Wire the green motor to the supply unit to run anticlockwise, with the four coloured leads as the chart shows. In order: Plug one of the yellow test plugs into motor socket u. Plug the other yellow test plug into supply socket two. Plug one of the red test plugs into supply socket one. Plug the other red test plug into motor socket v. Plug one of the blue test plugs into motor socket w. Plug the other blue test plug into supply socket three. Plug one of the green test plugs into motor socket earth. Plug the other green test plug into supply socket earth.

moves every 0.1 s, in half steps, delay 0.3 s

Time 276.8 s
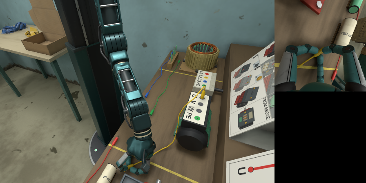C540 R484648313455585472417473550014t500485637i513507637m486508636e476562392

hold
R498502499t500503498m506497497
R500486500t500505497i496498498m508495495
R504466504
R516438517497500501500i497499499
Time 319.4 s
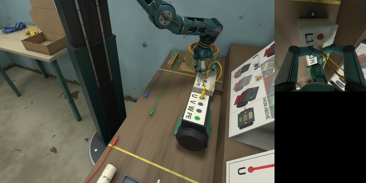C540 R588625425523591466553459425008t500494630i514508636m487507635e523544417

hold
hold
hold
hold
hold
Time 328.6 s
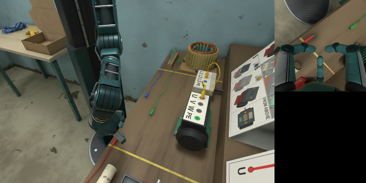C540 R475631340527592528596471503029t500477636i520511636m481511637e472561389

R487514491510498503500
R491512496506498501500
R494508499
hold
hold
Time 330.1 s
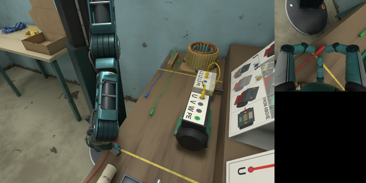C540 R469646342522587545597475501029t500477636i520511636m481511637e472556371

Rt500503501i496498500
R497506505t500500499i498499498m502499499
Rt500502498i495497496m505497497
Ri494497497
hold
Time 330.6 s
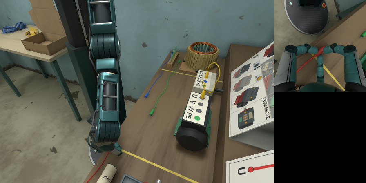C540 R470648341522587544597475501016t500484636i515509637m486508636e472556370

Rt500502499i498499500
hold
R498504508t500503498m505497497
R500494509t500505497i497498499m507495495
R502480514m508495495
R506466519497500501500t500504498i498499500m507495496
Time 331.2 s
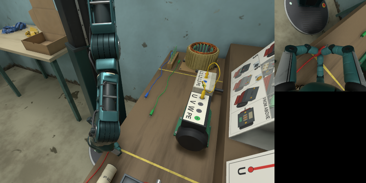C540 R470648341522587544597475501012t500485635i511506633m487507635e472556370

R510458529493500501500i500500502m505496497
R517458542491500500500m506495496
R523460549488500496500t500505497i500500501m507495494
R526464555484498492500i499499500m508494494
R530468562478496489500m507494493
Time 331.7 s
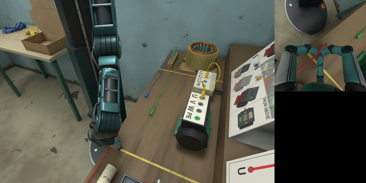C540 R471642345522588542597476502010t500485635i509505633m488507636e472560381

R540472573473494482500m507494493
R549474586474488476500m507493493
R561478603497476474500m507493493
R566482611525462477500m507493493
R562486600533456487500m507493493
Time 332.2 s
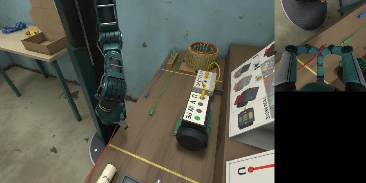C540 R478634359527592527595470509010t500485635i509505634m488507636e470563410

R553490586528456498500i499499501m507493493
R545492571517462506500t500506496i500499501m507493493
R537492561508466511500m507492493
R533492554501470512500m507492493
R533492550496472512500m507492492
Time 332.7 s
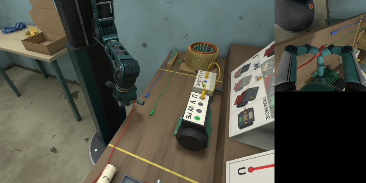C540 R493629386528584547584455531010t500485635i509505634m488507636e462561422

R532492545489474508500i500500501m507492492
R530492539483476503500m508492492
R526492537478478496500i501500501m507492492
R524494537475480492500m507492492
R523494534472484489500i501500502m507492492
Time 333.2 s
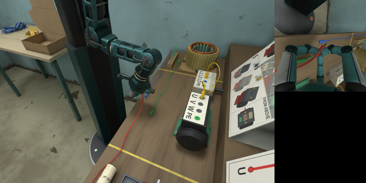C540 R501627400506586551576464553010t500485635i509505634m488507636e456561415

R525494530473488482500i501500502m507492492
R522494528477492471500i501500502m507491492
R519496525482492460500m508491492
R518498522491490446500i501500501m508491492
R519498520496488440500i501500501m507492492
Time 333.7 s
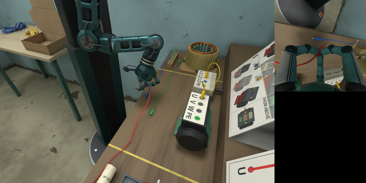C540 R508625408506595530564474572010t500485635i510506634m488507636e450560406

R530494526493482447500i501500501m507492492
R546492534484474461500i501500501m508492492
R576488544470464470500t500505496i501500501m506493493
R600486551460458472500t500504497i502500501m505494495
R616480555453456473500i501500501m505494495
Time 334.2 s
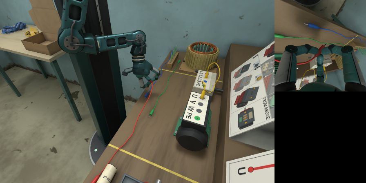C540 R514624414544587522541459581010t500485635i510506635m488507635e437554390

R621476553449456473500i500499501m506494494
R626470547447458476500t500505497i499499500m507493494
R627468540448460479500t500506496i498498499m507492493
R633468532452464483500i498498499m507492493
R638474523456470485500i498498499m507492493
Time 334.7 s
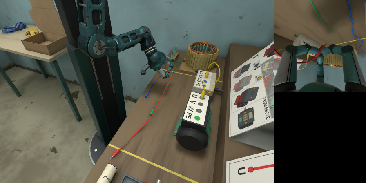C540 R540620427559580512499486599011t500485635i511506636m488507635e458561393

R642486510465476489500i498498499m507492492
R634500499475482492500t500506497i493496495m508495495
R614512489482490496500
R587522487490496497500
R553528488496498498500
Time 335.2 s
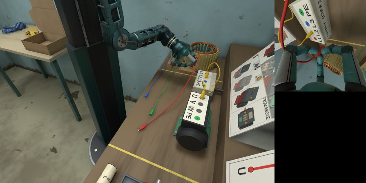C540 R575613435568573501470527592011t500485635i511506635m488507635e479562411

R525528490t500507496m509495494
R508518493
Rt500505498i500500502m507496496
R499504497t500505497
hold
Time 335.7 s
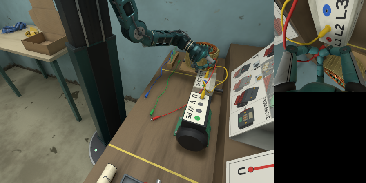C540 R595618433570571499466535587006t500486636i506503631m488507636e495558419

Rt500506497i500500501m508496495
hold
hold
R496502498503502499500
R496504496505504498500
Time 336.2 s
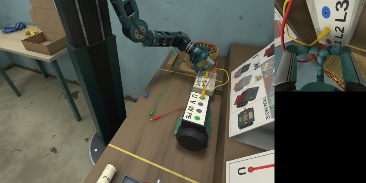C540 R595619433570571499466535587006t500486637i505503632m488507637e496558419

R496508496
R497510496t500507496i499499500m509495494
R498512499m510494493
R500510500501500503500t500508495i497498499
R497506501501500512500m511494492
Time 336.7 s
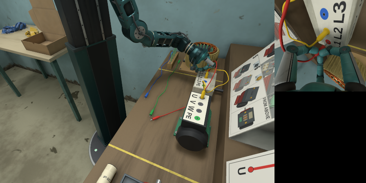C540 R594620432571571499468533589006t500486637i505503632m488507638e495558419

R494502499500502522500
R491502500501502530500
R491502500501500530500
R494506499501500521500
R496510498500500509500
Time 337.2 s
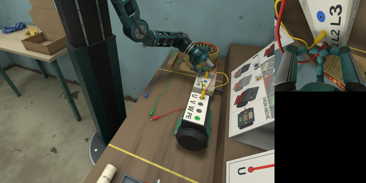C540 R594622432565576499466531589005t500486637i504503632m488507638e497558419

R496512498
R496512498
hold
R498508499
hold
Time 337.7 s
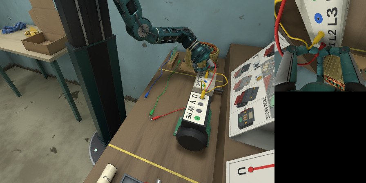C540 R593622432554584499462525589005t500486638i504502632m488507638e499557420

hold
hold
R500500500
hold
hold
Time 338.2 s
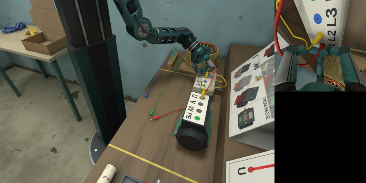C540 R593623432554584499462525589006t500486638i504502632m488507638e500557420

hold
hold
Rt500509494
Rt500506495i501500500m508495493
Rt500500498i507504503m502499497
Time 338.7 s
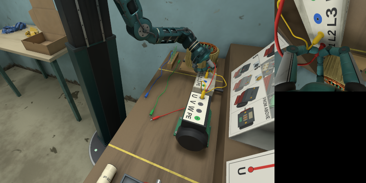C540 R593623432553585499462525589006t500486638i504502632m488507638e500557420

Rt500496498i511506504m497502498
R500500500t500496499i510506504m496502499
Rm496502499
Rt500498500
Rm499500500
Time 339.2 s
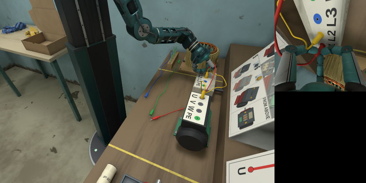C540 R593623432553585499462525589013t500484636i511507635m487508636e500557420

R501500498501498503500
R503500499497492519500
R504500497496486536500t500499501
R508498497496482545500
R510500498496480549500t500500501
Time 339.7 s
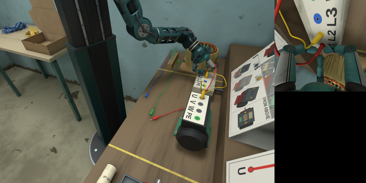C540 R593623432552586500460524588020t500481636i515509636m484509636e500557420

R513500500496480549500
R512500499496480545500t500503500i498499500m502499500
R507500499497488528500t500505500i496498500m504498500
R501498498499496511500t500505500
Rt500505500i496498500m504498500
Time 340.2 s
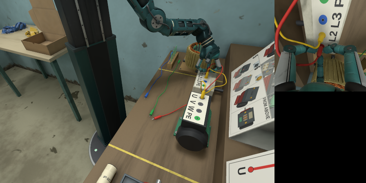C540 R594624432514599501440508579020t500481637i515509636m484509636e514549422

Rt500505500i499500500m504498500
R500500500t500500499m504498500
Rt500503497i495497497m504498497
Rt500509493i487493491m511494491
Rt500512492i484491488m514492488
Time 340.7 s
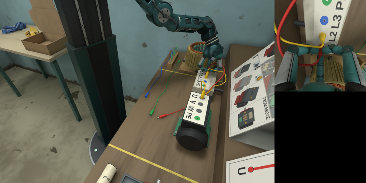C540 R594624432505600500436503577010t500488637i512507637m488507637e521544424

hold
Rt500512491i483490486m515491487
R500500500t500513491i482490485m516491486
R498502499
R496508500t500514489i480489483m518490484
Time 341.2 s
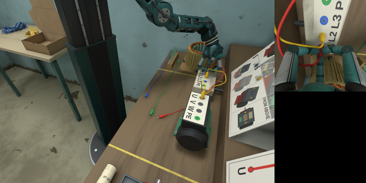C540 R594624432505600500436503577008t500489636i511506636m490506636e521544424

R496516500i480488482
R496524500
R495528497
R495530497
R496526498
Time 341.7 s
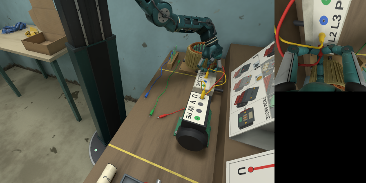C540 R593624432506600500436504577008t500489636i511507636m490506635e521544424

hold
hold
hold
R496512498t500512492i482490486m516491487
R498500499t500503496i492495493m507496494
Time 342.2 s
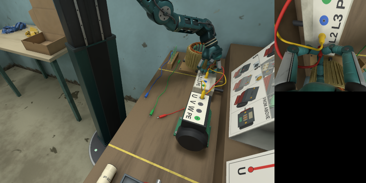C540 R594626432507600500436504577008t500489635i511507635m490506635e523543424

R498498499t500492501i504502500m495503500
Rt500488502i508505501m491505501
Rt500488503i510506501m489506502
R498494499t500491501i507504501m493504502
R501480498t500495500
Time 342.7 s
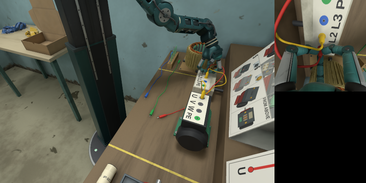C540 R594626432505600500436503577012t500485635i512507635m488507635e521544424

R501460498i500500501
R500434500i499500500
R498416499500498500500t500501500
R491412496501496494500
R481422488501496489500t500502500
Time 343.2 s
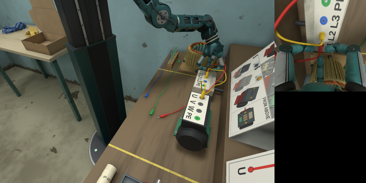C540 R593620432506600500436503577032t500474637i520512637m480512637e520546423

R470440483500494482500t500503500m501500500
R463452480499492475500
R450468471496488467500
R438482463493486461500
R425500454488484456500
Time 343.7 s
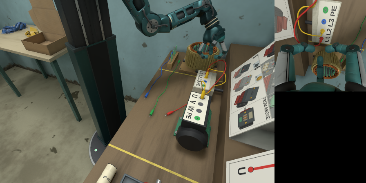C540 R590600429516599501434510575030t500476637i520511636m480512637e510552419

R414512449483482458500
R401530442474482467500
R395544437468484480500
R392558434462486497500
R398562436460490514500
